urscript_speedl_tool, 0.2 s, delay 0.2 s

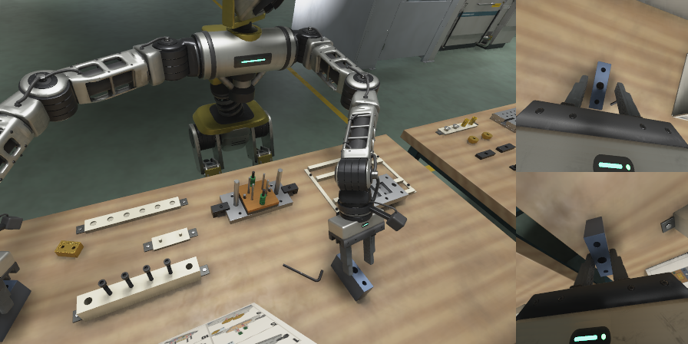R -453 571 184, 0 97 -26, 100 0 1, 28. L 264 539 280, 23 87 -44, -89 1 -45, 50. Base. Camera 627, 5 70 71, 100 -8 0

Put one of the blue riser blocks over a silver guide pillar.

speedl(in_tool([0.064, 0.140, -0.124, -0.06, 0.00, -0.12]), a=5) # right
rq_move(255) # right
speedl(in_tool([-0.001, 0.002, 0.002, -0.01, 0.00, 0.00]), a=5) # left
rq_move(139) # left
set_base([0.000, 0.000, 0.00])
